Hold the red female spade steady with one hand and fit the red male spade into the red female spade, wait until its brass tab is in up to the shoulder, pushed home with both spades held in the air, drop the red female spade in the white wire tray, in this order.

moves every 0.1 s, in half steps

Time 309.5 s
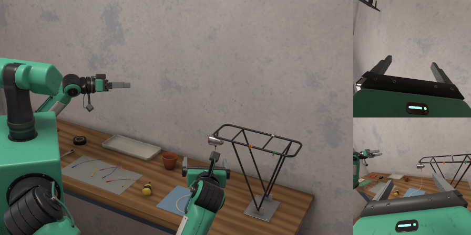C525 R527676564502507600600500498110e486742462 L456662689596507528471531590110e341728676

R499498498 L499498496
R498496499 L498494499
R497486497e500488500 L498486499e501488502
R497474497e498476501 L498474499e500474500
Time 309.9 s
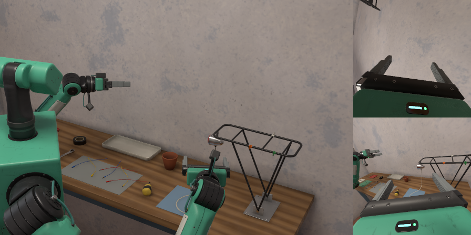C525 R527675565502507600600500498110e486741463 L456661689596507528471531590110e341727676

R499462496e498464501 L499462496e500462500
R499454498e502456501 L499452496e501454504
R499444498e507450502 L499444496e505448509
R498446499e506452500 L498444499e504448507
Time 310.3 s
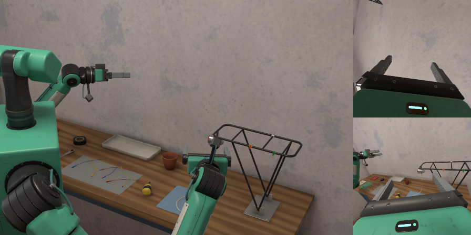C525 R527666565502507600600500498110e487732463 L456652689596507528471531590110e341718677

R497452497e502456499 L498450499e501452504
R497456497e500458500 L497454497e500456500
R499456496e500458500 L499456496e500456500
R499458498e498458501 L499458496e499458498
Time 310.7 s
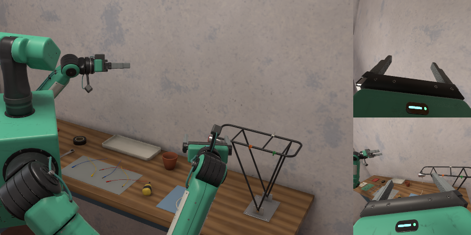C525 R527656564502507600600500498110e487723463 L456642689596507528471531590110e341709677

R499454498e501456502 L499454498e501456502
R497456497e499458502 L498456499e500458500
R497456497e500458500 L497456497e500456500
R499458496e500458500 L497456497e500458500
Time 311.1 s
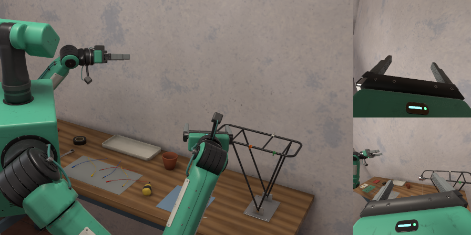C525 R527646565502507600600500498110e487714463 L456632689596507528471531590110e341700677

R499454496e501458502 L499454496e501456502
R499454498e501456502 L499454498e501456502
R498456499e500456500 L499454496e500456500
R497456497e500456500 L497454497e500456500
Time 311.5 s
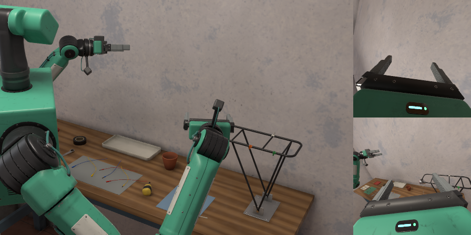C525 R527637565502507600600500498110e487704463 L456623689596507528471531590110e341690677

R497458497e498460501 L497458497e499458498
R499466496e494464500 L498466499e496464493
R499480498e494476500 L499478498e496476493
hold
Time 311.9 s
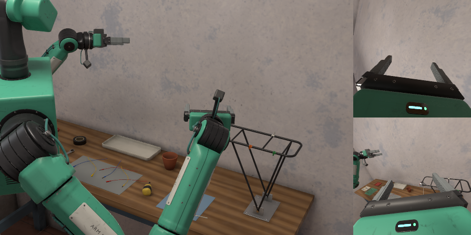C525 R527631564502507600600500498110e486697462 L456617689596507528471531590110e341683676

hold
hold
L497496497
R497496497
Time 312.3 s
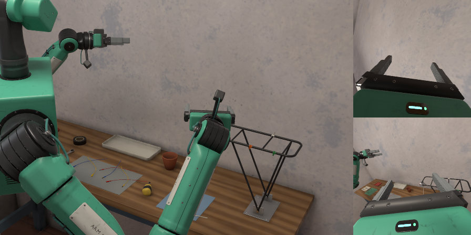C525 R527632565502507600600500498110e486697462 L456617689596507528471531590110e341683676

L498502499496500499491
L497518505485496500500
L497540513471492500485
L495560520458488499500
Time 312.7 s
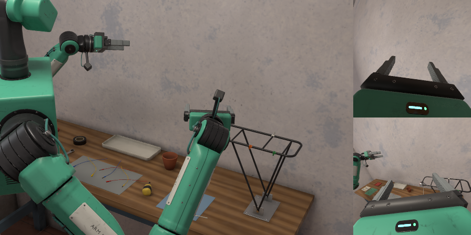C525 R527631565502507600600500498110e486697462 L456624691595511531468544584092e340686674

L494574523449486498490
L492584523441482498500
L489592520437480497491
L488596516437478497500e509550452
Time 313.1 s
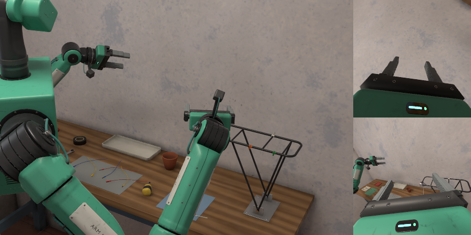C525 R527631565502507600600500498110e486697462 L454642697590524535460575552073e340694665

L485598513439476496490e512552447
L484598509439474498500e511548445
L482598503439474498491e512544440
L481598497441472498500e513544436
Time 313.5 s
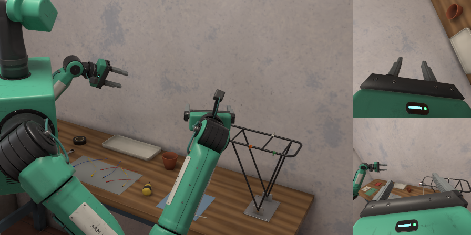C525 R527631565502507600600500498110e486697462 L451664699584539538455589507054e342705652

L477600494441470498491e515544434
L476600490443468497500e516542431
L475598486443466497490e517540429
L474598480443464497500e520538424
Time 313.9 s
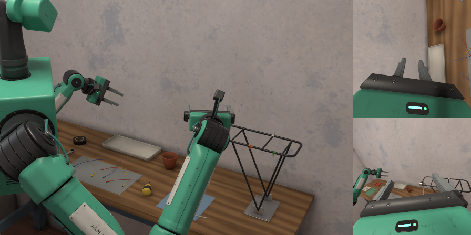C525 R527631565502507600600500498110e486697462 L446685697576553537462583459035e345714637

L470598475445464497491e521532419
L469598471446462499500e522530417
L471586471452466501500e513520434
L482548482473480501500e480496481
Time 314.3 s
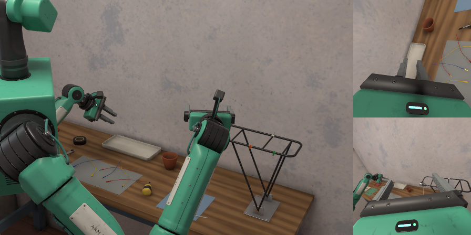C525 R527631564502507600600500498110e486697462 L440704692567566534477562425026e348720620

L492514494492492500500e446472523
Le434460546
Le434456548
L492514492490494501492e443460533
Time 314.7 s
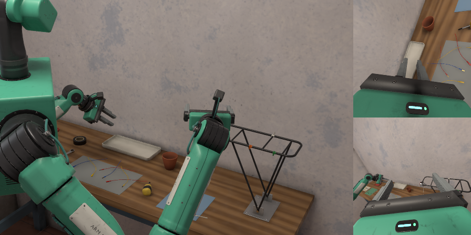C525 R527631565502507600600500498110e486697463 L440705692567566534479561424026e336713626

L480552474471478500500e470486483
L470580459456462500500
L465590450450456500500
R499498496 L464588446452454501500
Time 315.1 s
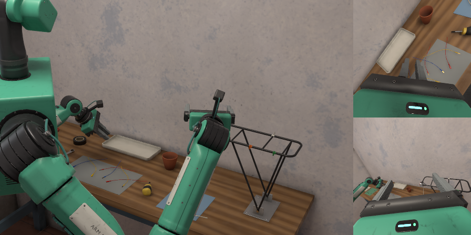C525 R527631564502507600600500498110e486697463 L435719685559575529498538407018e333714616

L465586441453454503500
L467576443457456504500e533518412
L471562450464462504500e532512422
L476546459472470504500e525508441
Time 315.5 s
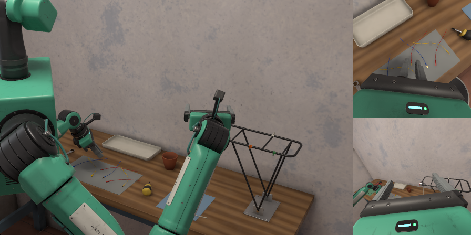C525 R527631564502507600600500498110e486697462 L428736674550584522528509404018e339717597

L484532471482480503500
L489518482490488503500
L493508491
L498500499498500501500
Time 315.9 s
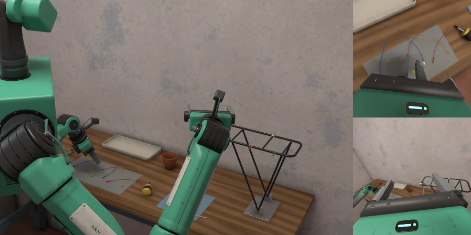C525 R527631564502507600600500498110e486697462 L426741670546587519538501407018e341717591

L498498501
hold
hold
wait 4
L496498501
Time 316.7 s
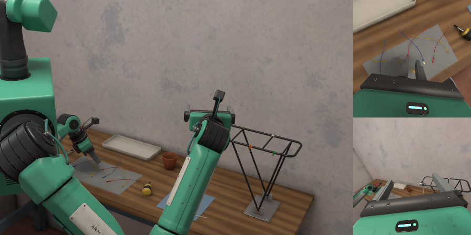C525 R527631564502507600600500498110e486697462 L426741670546587519537500407018e341717592

hold
hold
hold
L504514507500494500500
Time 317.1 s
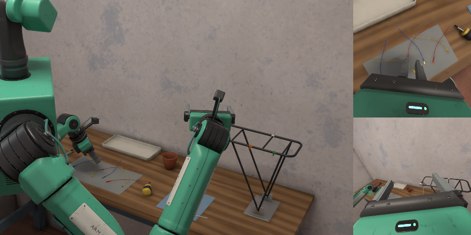C525 R527631564502507600600500498110e486697462 L425741670546587519538500407018e341717592

L509532516499490498500
L512542521499488498500
L513542523500488500500
L509528516500492500500
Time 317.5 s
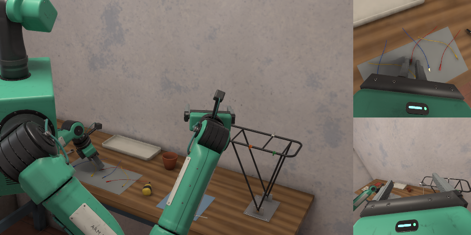C525 R527631564502507600600500498110e486697462 L428749675545587522545500411018e345719591

L504512507
hold
hold
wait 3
L498500501
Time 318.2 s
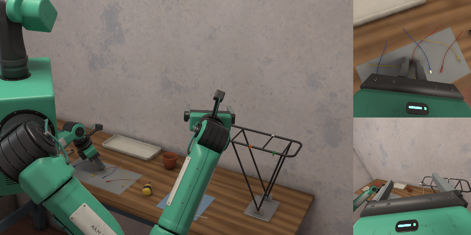C525 R527631564502507600600500498110e486697462 L429750675545587523546500411018e346720591

L501504502
L502506501
L504506501500502500500
L504506501
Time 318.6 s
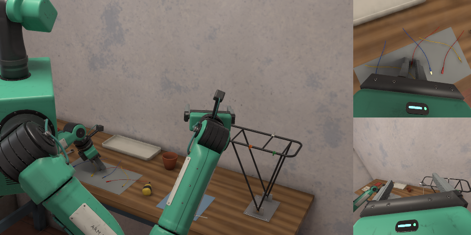C525 R527631564502507600600500498110e486697462 L429751676545587522545500411018e347720592

L505506503502502499500
L503506503
L502506501500502500500
L502506501
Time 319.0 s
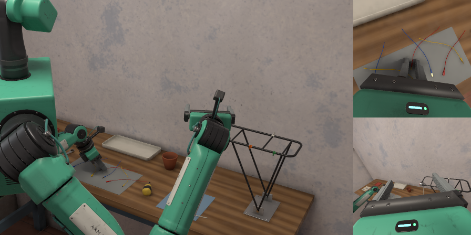C525 R527631564502507600600500498110e486697462 L430753676545587522544500410018e347720592

L505504503
L498500501
hold
hold
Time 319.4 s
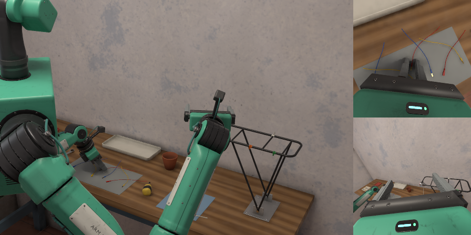C525 R527631564502507600600500498110e486697462 L430753676545587522544500410017e347720593

hold
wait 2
L498500499500500500483
hold
hold
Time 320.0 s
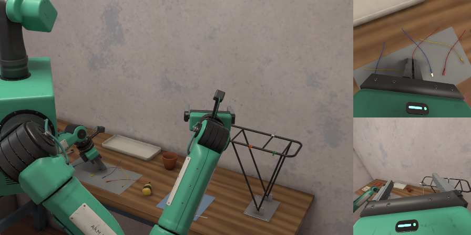C525 R527631564502507600600500498110e486697462 L430753676545587522544500410003e347720593

hold
L496496501
L490486503
L478470504
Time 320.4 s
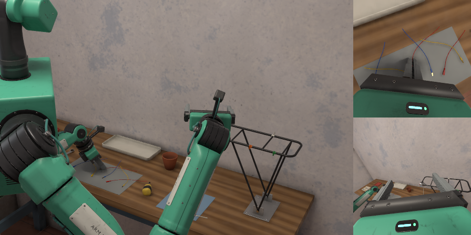C525 R527631564502507600600500498110e486697462 L430752676545587522544500410003e346720593

L465454508
L453440511
L442430514
L440420515500494500500e468486519
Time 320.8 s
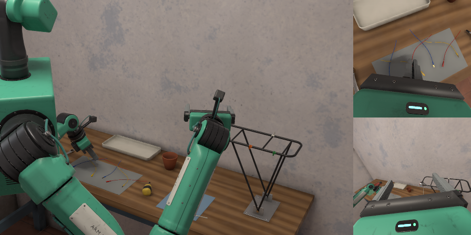C525 R527631564502507600600500498110e486697462 L421740679545587522544500410003e339717596

L451412512499484502500e489496522
L479408508499476502500e516510533
L517412501499474502500e545522550
L552426494499474502500
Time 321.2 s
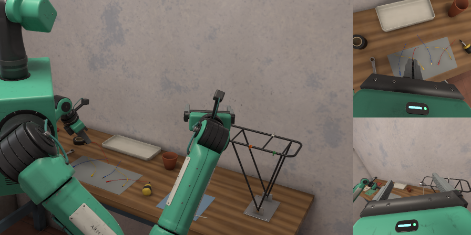C525 R527631564502507600600500498110e486697462 L416722680540587528556500417003e341718602

L578446489499478502500
L591464483498482501500
L595476475498484501500
L595486467500484500500
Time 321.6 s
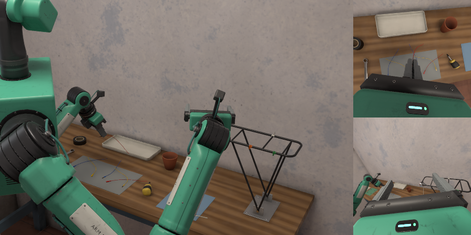C525 R527631565502507600600500498110e486697463 L434714677535588532568500427003e360725613

L593494461500484500500
L588500452500484500500
L581508442500484500500
L573518434499484498500
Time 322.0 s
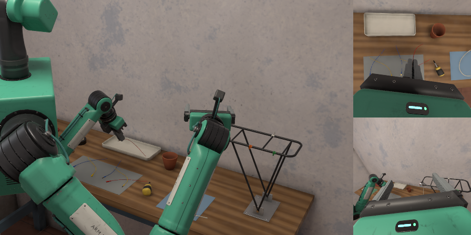C525 R527631564502507600600500498110e486697462 L453714667530588537577501436003e376727611

L561530429499484498500
L548544426502484499500
L532560431502484499500
L518574437501484498500
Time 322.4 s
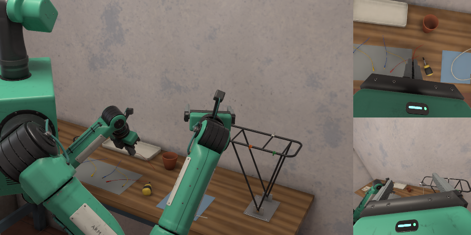C525 R527631564502507600600500498110e486697462 L463723652525588541584501446003e379727597

L505582443499484498500
L496586447499484498500
L490588451502484499500e451488460
L485582454502486499500e446490492
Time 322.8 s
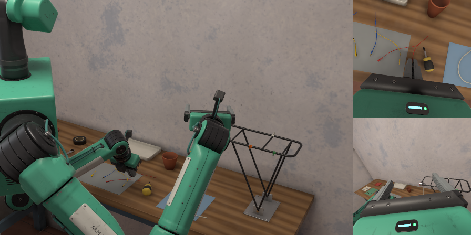C525 R527631564502507600600500498110e486697462 L464742640521587544590501456003e370725584

L483566461501490498500e456492498
L486546471499492498500e473492487
L490526480
L495510489500498500515
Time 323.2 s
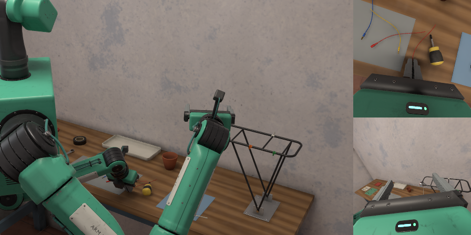C525 R527631564502507600600500498110e486697462 L461752634519587546592500462003e363723582

L495504497
hold
hold
L498494501
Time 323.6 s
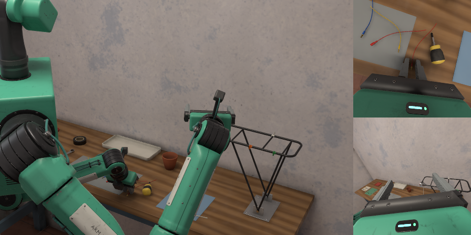C525 R527631564502507600600500498110e486697462 L461753633519587546592500462018e363723582

L500482500
L500462500
L498438501
L496428501
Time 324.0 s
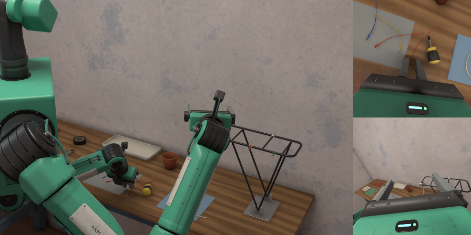C525 R527631564502507600600500498110e486697462 L461745633519587546592500462018e365723581

L499434502e527508513
L499452502e520510528
L498478501e510506522
L498492501
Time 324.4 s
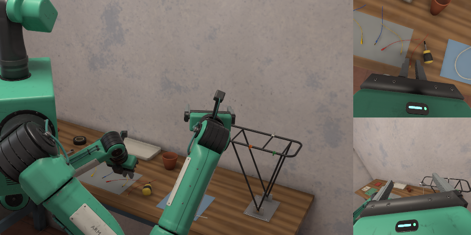C525 R527631564502507600600500498110e486697462 L461736633519587546592500462018e368725584

hold
hold
R491514521495498491491 L486500510498506501500
R484532546491494482483 L471500521498512501500
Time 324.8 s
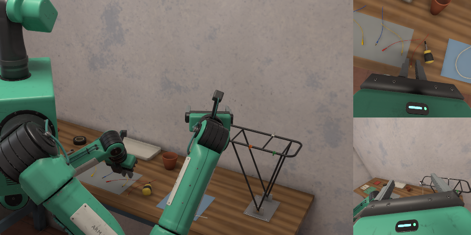C525 R527633565501508600600498499102e486697463 L460735634519587546592500461018e367725585

R473546568486490471500 L455502531498518501500
R465558581482486466491 L447504534498524501500
R458568587478484458500 L441506540498530501500
R451574591479480454491 L439510540496534501500
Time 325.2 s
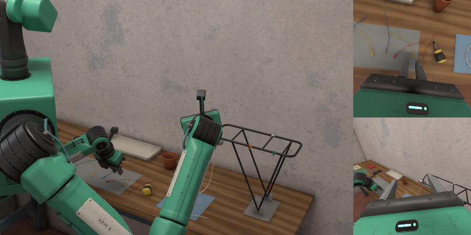C525 R519647584495523597595471512075e488697469 L448736642527588540582500443018e353722593

R446578588478478452500e509498547 L442514539498536501500
R443580585478476450491 L447516534500536500500
R437582578480472450500 L454522528500538500500
R435582572479470448491 L462524521499538498500
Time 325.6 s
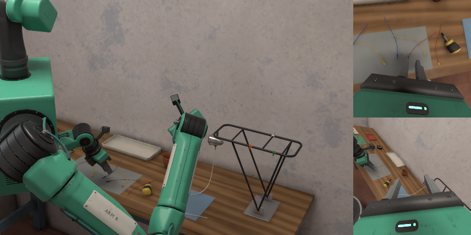C525 R507664602489541591574443535057e490696479 L438741649536588530563500423018e333714606

R433582565481468447500 L473528516501536496500
R431582559481468447492 L480532512503536495500
R434580552483466449500 L489530505503530497500
R436578545483464449491e506490542 L494522502501522498500
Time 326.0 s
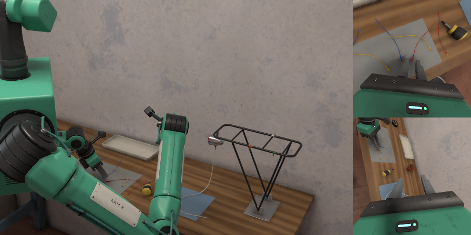C525 R494682615487557581537427558040e493693487 L435747651544587522544500410018e321705617

R438576538484464450500 L497514497501514498500
R438576532484462450491 L498506499502508499500
R441574525486462450500 L499500496
R443572520486460450491
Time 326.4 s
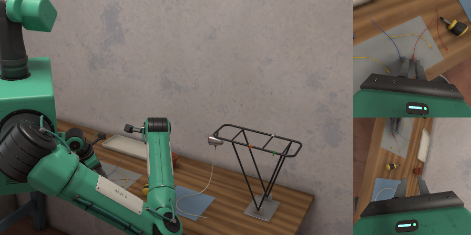C525 R482698622490571570492429570022e494691495 L435749651546587520539500408018e319702620

R446570515485460452500
R451568512485460452496
R454568507486458452500
R455566504486458452500e502486535
